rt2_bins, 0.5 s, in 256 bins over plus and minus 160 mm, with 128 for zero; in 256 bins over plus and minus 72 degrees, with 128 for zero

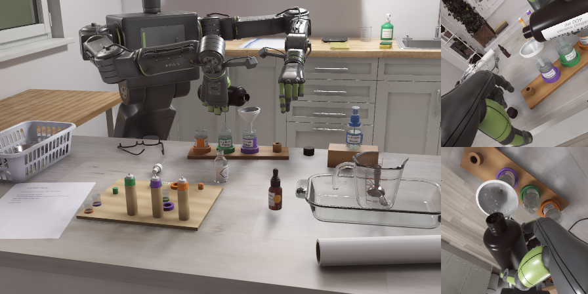R 463 24 165, -74 63 -25, 14 -23 -96, 48, tips 16 16 124, 22 79 125, 4 80 126, -13 76 122, -28 72 109. L 541 185 115, 15 -15 -98, -69 69 -21, 53, tips 15 0 124, 15 -93 125, 6 -43 74, -10 -40 66, -21 -40 59. Base. Camera 1732 -747 512, -81 48 -32, 52 86 -3

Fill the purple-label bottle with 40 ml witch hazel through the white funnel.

0 128 128 128 128 128 128 166 128 128 128 128 128 128 128 128 128 128 128 128 128 128 128 128 128 128 128 128 128 114 128 128 128 128 128 128 128 128 128 128 128 128 128 128 128 128 128 128
